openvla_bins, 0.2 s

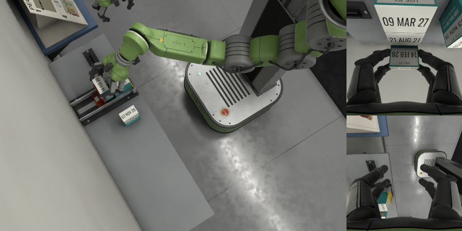R -200 -370 1277, 2 19 98, 85 -52 8, 69, tips 18 -43 147, 18 43 147, -18 43 147, -18 -43 147. L -242 -101 1251, -56 49 67, 52 83 -17, 53, tips 19 34 146, 18 -35 146, -18 -35 146, -18 34 146. Base. Camera 1343, 0 -20 -98

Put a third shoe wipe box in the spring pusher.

128 128 128 128 128 128 142 128 128 128 128 128 128 128 128 128 128 128 128 129 130 143 128 128 128 76 128 128 128 128 128 128 128 128 128 128 128 128 128 128 128
